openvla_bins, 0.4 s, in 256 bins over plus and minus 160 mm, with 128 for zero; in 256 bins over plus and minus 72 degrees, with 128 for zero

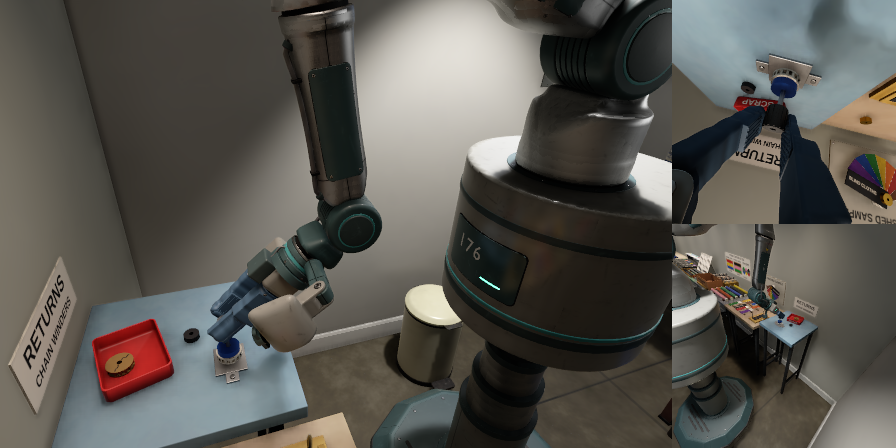R -167 153 572, -74 65 15, 25 48 -84, 25. Base. Camera 496, 3 -87 -49

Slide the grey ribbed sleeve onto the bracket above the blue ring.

127 134 131 128 128 128 47 128 128 128
